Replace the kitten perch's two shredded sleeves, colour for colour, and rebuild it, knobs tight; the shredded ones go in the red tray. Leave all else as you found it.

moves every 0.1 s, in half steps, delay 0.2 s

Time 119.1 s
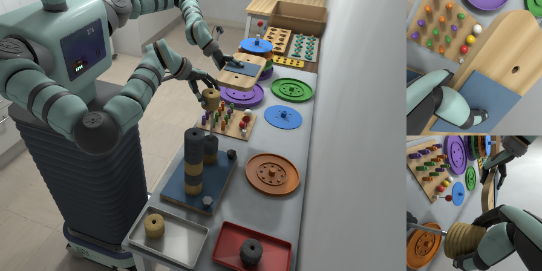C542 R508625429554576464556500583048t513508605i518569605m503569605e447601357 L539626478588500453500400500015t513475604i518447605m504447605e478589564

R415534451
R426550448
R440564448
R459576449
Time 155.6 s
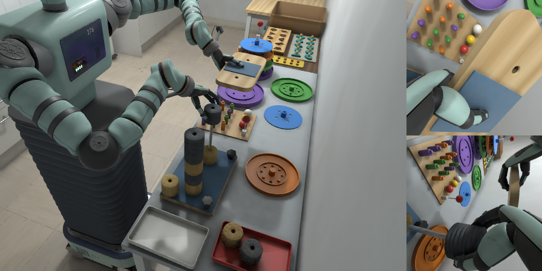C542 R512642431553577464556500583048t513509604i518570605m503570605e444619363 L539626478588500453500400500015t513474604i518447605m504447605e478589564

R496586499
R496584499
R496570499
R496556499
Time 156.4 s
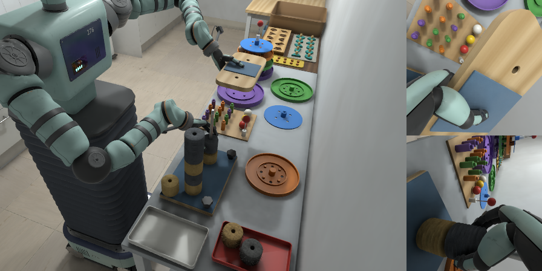C542 R512675431553576464556500583048t513509604i518570605m503570605e435635366 L539626478588500453500400500015t513474604i519447605m503447605e478589564

hold
R498498498
Rt502513499i500491500m500495500
R498500498500498500500t501505500i500497500m500498500
Rt500499500i500501500m500501500
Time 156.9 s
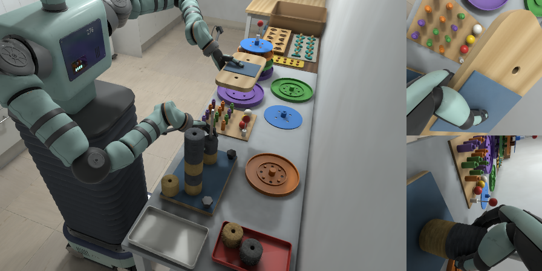C542 R512675431554576464556500583048t511509604i517570605m503570605e435636367 L538626478588500453500400500015t512474604i519447605m503447605e478589564

R498498498t500499500i500501500m500501500
Rt500499500i500502500m500502500
R498496498500502500500t500498500i500502500m500502500
R494492501t501495500i500505500m500506500
R481480511t501489500i501510500m501510500
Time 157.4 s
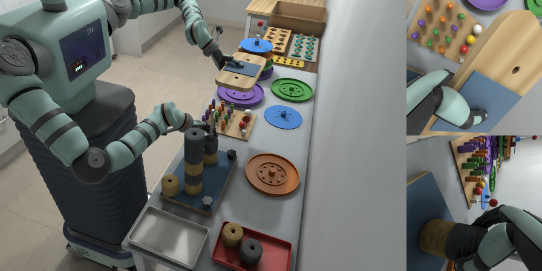C542 R512675431554576464555500583053t511506604i517572605m503572605e435635366 L538626478588500453500400500015t512474604i519447605m503447605e478589564

R464464519t501492500i501508500m501508500
R451454525e500500500
R440452520
R434472491t501500500
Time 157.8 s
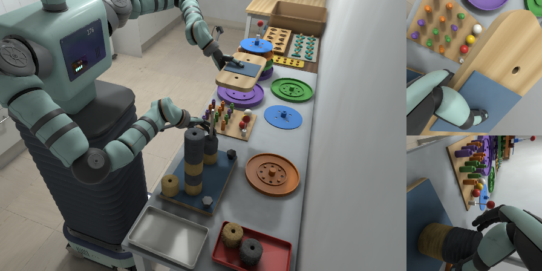C542 R507670434553576464556500583072t512497604i518581606m503581605e434636367 L539626478588500453500400500015t512474604i519447605m503447605e478589564

R431498457
R430514433
R429520423
R428524419
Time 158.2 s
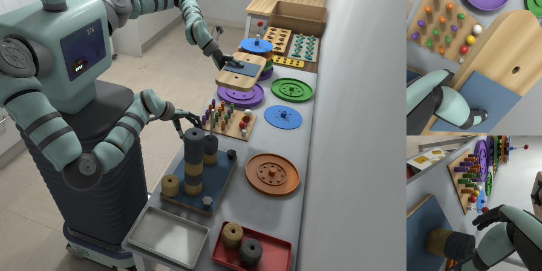C542 R493667430554576464556499583072t513497604i518582605m504582605e425638357 L539626478588500453500400500015t512474604i519447605m503447605e478589564

R428526419e418478429
R429524423
R436522430
R450516444
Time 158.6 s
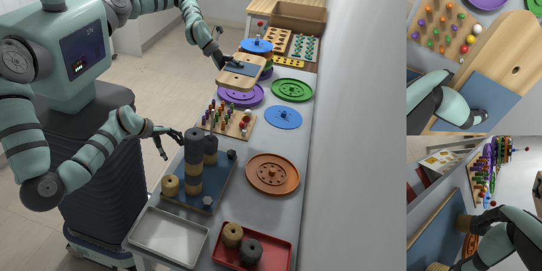C542 R479671415554576464556499583072t513497604i518582605m504582605e411636345 L538626478588500453500400500015t512474604i519447605m503447605e478589564

R467510462
R481504482
R493500495
hold
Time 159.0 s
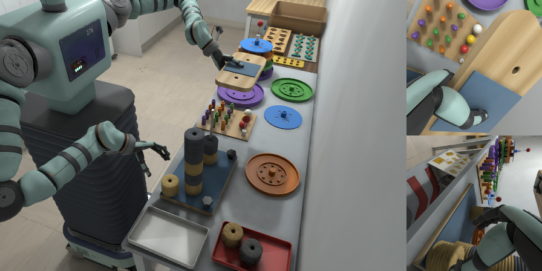C542 R469675403554576464556499583072t513497604i518582605m504582605e396630336 L538626478588500453500400500015t512474604i519447605m503447605e478589564

hold
R509508493
R520520485
R526526480
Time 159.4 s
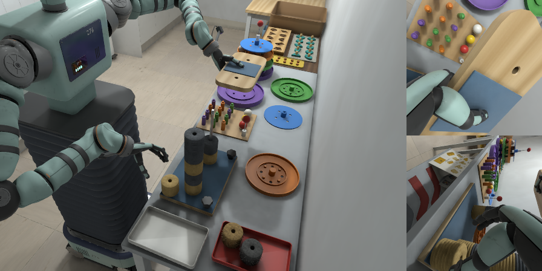C542 R468676402553576464556500583072t513497604i518582605m504582605e395630336 L539626478588500453500400500015t512474604i519447605m503447605e478589564

R527526478
R527526478
R526526480t500503500i500498500m500497500
R522522485t500508500i500492500m500492500
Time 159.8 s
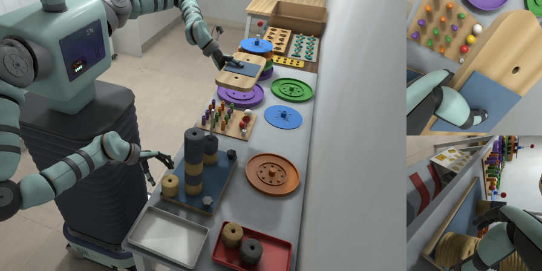C542 R475682397553577464556500583072t513497604i518582605m504582605e397630336 L538626478588500453500400500015t512474604i519447605m503447605e478589564

R516516488t500512500i500489500m500488500
R507506493t500511500i500489500m500488500
Rt500501500i499500500m500499500
Rt500506500i500498500m500501500
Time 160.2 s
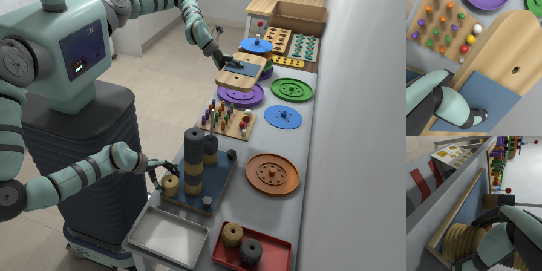C542 R480687394553577464556500583055t513505605i518573606m504573605e399631337 L538626478588500453500400500015t512474604i519447605m503447605e478589564

Rt501513499i500494500m500498499
R498494500t501517498i500490499m500495499
R498476500t501515499
R498452500t500517498i500486499m500491499
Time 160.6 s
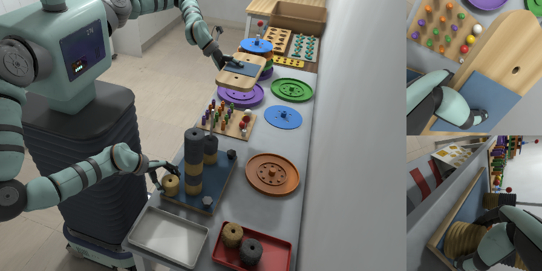C542 R480687394553577464556500583051t513508605i518572606m504572605e399631337 L538626478588500453500400500015t512474604i519447605m503447605e478589564

R499436506t500517498m500491499
R502426514t500518498e529462488
R506420531
R511418551
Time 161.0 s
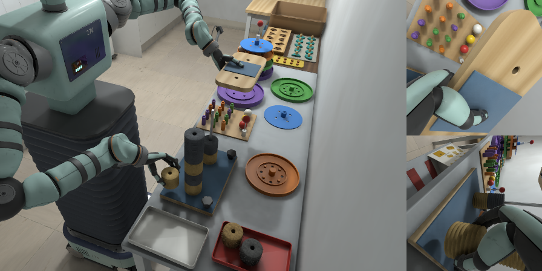C542 R480674395553576464556500583048t513509605i518570605m504570605e402624334 L538626478588500453500400500015t512474604i519447605m503447605e478589564

R512416559
R512416561
R512418561
R512418561
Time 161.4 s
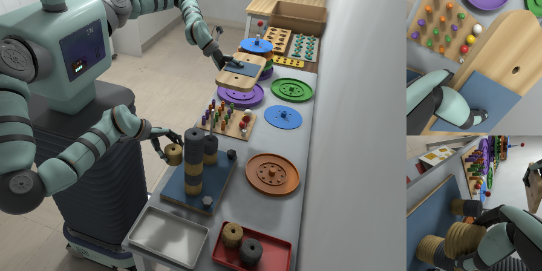C542 R482659406553576464556500583048t513509605i518570605m504570605e411622336 L539626478588500453500400500015t512474604i519447605m503447605e478589564

R512416559e582468539
R516416558
R528422555 Li498511497m501506498
R543428549
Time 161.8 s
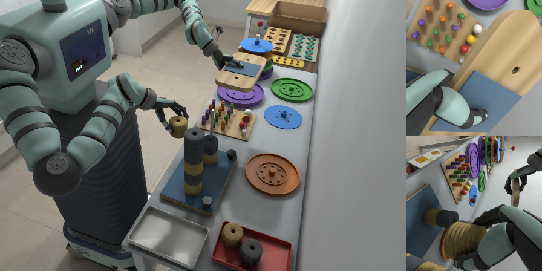C542 R486641419553576464556500583048t513509605i518570605m504570605e428618344 L538626478588500453500400500015t512474604i519447605m503447605e478589564

R564440538
R578452524t502519497
R579464513
R570476507
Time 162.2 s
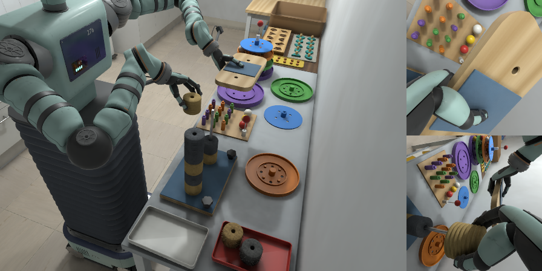C542 R498628429553577464556500583048t513509605i518570605m504570605e443608355 L539626478588500453500400500015t512474604i517447606m503446605e478589564

R549492501
R526506498
R508506497
R500500498
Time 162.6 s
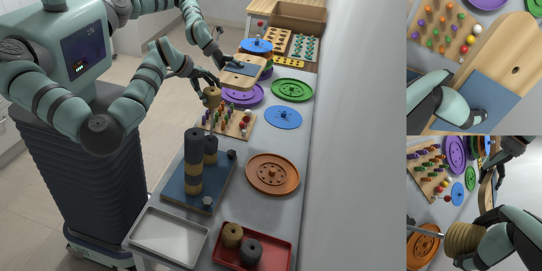C542 R512625431553577464556500583048t513509605i518570606m504570605e449605361 L539626478588500453500400500015t512474604i517447606m503446605e478589564

hold
hold
R495508497
R494518497
R494518497
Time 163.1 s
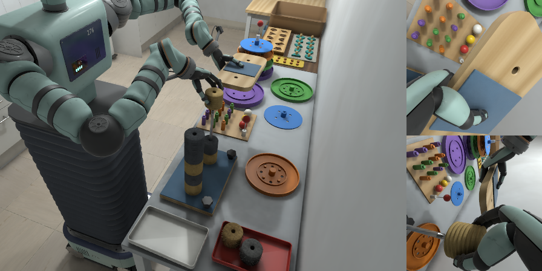C542 R512625431553576464556500583048t513509605i518570606m504570605e449605361 L538626478588500453500400500015t512474604i517447606m503446605e478589564

R496514499
R496512499
R496510499
R496504499
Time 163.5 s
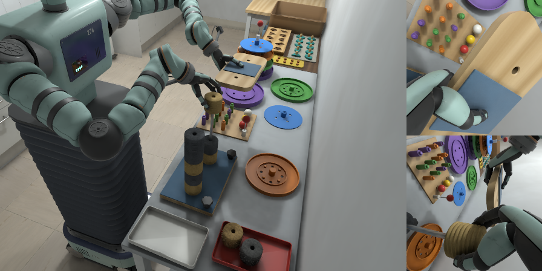C542 R512630431553576464556500583048t513509605i518570606m504570605e447609361 L539626478588500453500400500015t512474604i517447606m503446605e478589564

hold
hold
Lt500487496i500512496
hold
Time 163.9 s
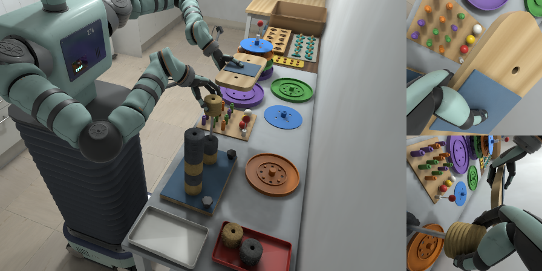C542 R512631431553576464556500583048t513509605i518570606m504570605e447609361 L539626478588500453500400500015t512474604i517447606m503446605e478589564

hold
hold
R495496497
hold
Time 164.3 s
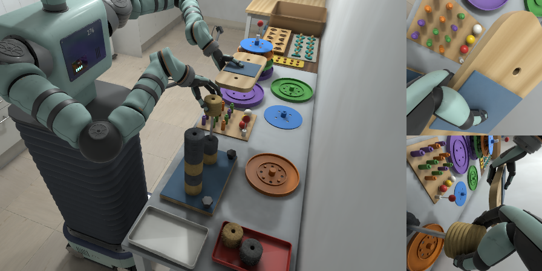C542 R512631431553576464556500583048t514509605i518570606m504570605e447609361 L539626478588500453500400500015t512474604i517447606m503446605e478589564

R496496499t500518497i499488498
hold
R496506499
R496524499
R498546498
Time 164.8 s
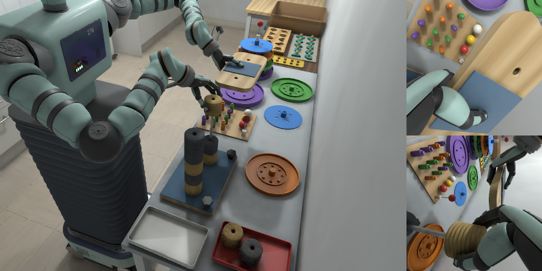C542 R512632431554576464556500583048t513509604i517570605m503570605e447610361 L539626478588500453500400500015t512474604i517447606m503446605e478589564

R498566498
R495578497
R496580499
R496574499
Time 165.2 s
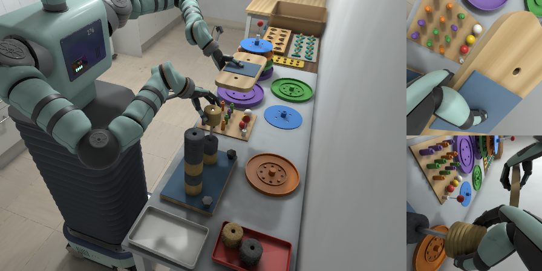C542 R512644431553576464556500583048t513509604i517570605m503570605e445616361 L539626478588500453500400500015t512474604i517447606m503446605e478589564

R496558499
R496542499
R496530499
R496518499
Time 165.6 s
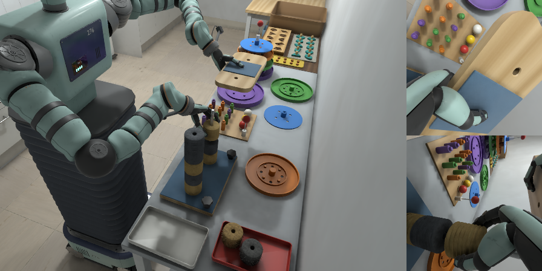C542 R512660431553576464556500583048t513509604i517570605m503570605e440626363 L539626478588500453500400500015t512474604i517447606m503446605e478589564

hold
hold
hold
R497498496500498502500t501509500i500494500m501496500
Rt501500500i500500501m500499500
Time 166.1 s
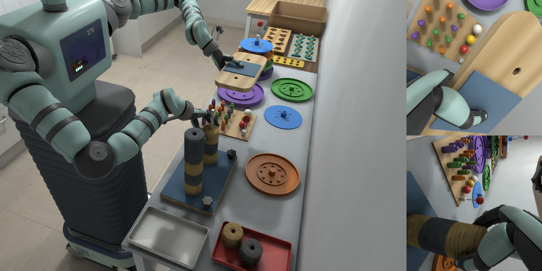C542 R512662431554576464556500583048t512510604i517570605m503570605e440627363 L538626478588500453500400500015t512474604i517447606m503446605e478589564

Rt500499500i500501500m500501500
R496498499500502500500t500499500i500501500m500502500
Rt500499500i500501500m500502500
R496492499t500498500i500502500m500502500
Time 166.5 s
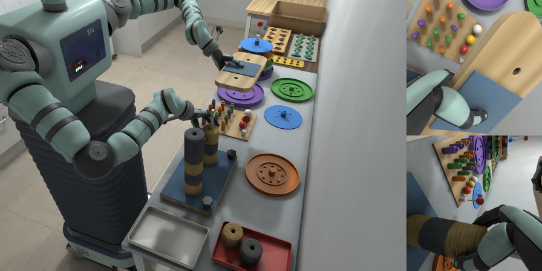C542 R512662431553577465555500583051t512508604i517572605m503572605e440627363 L538626478588500453500400500015t512474604i517447606m503446605e478589564

R487478506t501491500i500508500m500508500
R475460511t501489500i501512500m500510500
R463444513t501492500i501507500m500507500
R454436506m500502500
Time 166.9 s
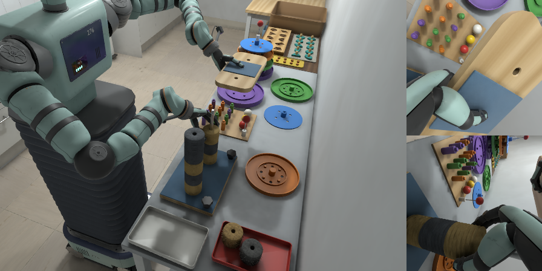C542 R510660432553577464556500583063t512502605i517578605m503577605e440626363 L539626478588500453500400500015t512474604i517447606m503446605e478589564

R445436483i500498500
R440442460 Lt502487496m500507497
R442444443
R448444432e465456434
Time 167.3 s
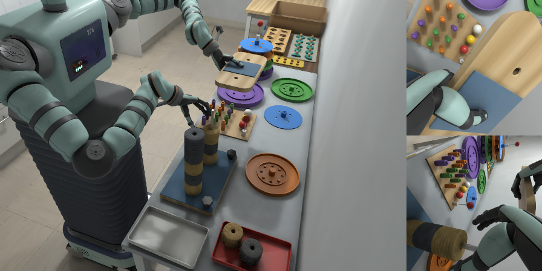C542 R502649432553577464556500583073t513496604i518582605m503582605e440624360 L539626478588500453500400500015t512474604i517447606m503446605e478589564

R464444426
R477444422
R487446423
R496452428
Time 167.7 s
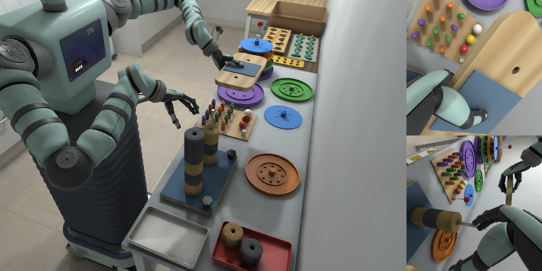C542 R491635416553577464556500583073t513496604i518582605m503582605e429612342 L538626478588500453500400500015t512474604i517447606m503447605e478589564

R500464443
R501474462
R500486482
R497494494
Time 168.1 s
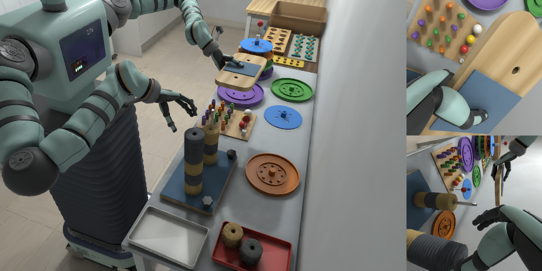C542 R491627403553577464556500583073t513496604i518582605m503582605e422605335 L538626478588500453500400500015t512474604i517447606m503447605e478589564

hold
hold
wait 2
R498498500
hold
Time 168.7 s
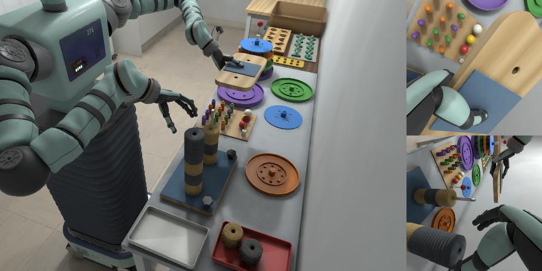C542 R491626401553577464556500583073t513496604i518582605m503582605e420603334 L538626478588500453500400500015t512474604i517447606m503447605e478589564

hold
R507512495
R516528488
R520536485
R520538483t500503500i500498500m500498500
R518532485t500509500i500492500m500492500
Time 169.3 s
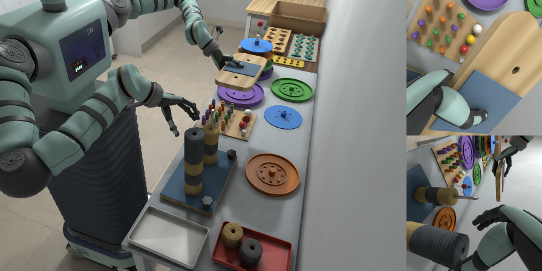C542 R494630399553577464556500583073t513496604i518582605m503582605e420607334 L538626478588500453500400500015t512474604i517447606m503447605e478589564

R514524488t500512500i500489500m500489500
R505512495t500512500i500489500m500488500
Rt500501500i500500499m500500499
Rt500505500i500499500m500501499
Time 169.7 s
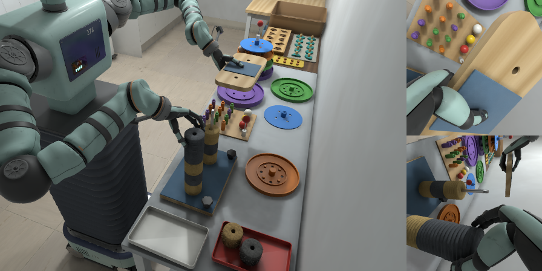C542 R498637396553577464556500583055t513505605i518573606m503573606e418611335 L538626478588500453500400500015t512474604i517447606m503447605e478589564

Rt500512499i500495500m500499499 Lt500487496
R498494498t501518499i500490500m500495500
R498472500
R498448502t501518498i499487499m500492500
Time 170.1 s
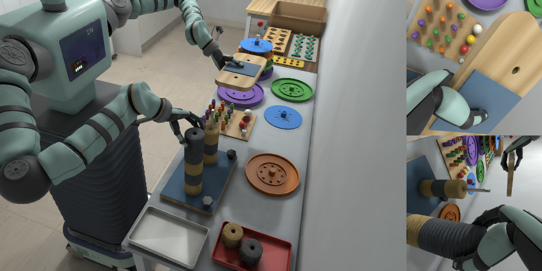C542 R498637396553577464556500583052t513508604i518572605m503573605e418611335 L538626478588500453500400500015t512474604i517447606m503447605e478589564

R499436508i499487499m500492499
R505436520t501518497
R517456548
R528480575
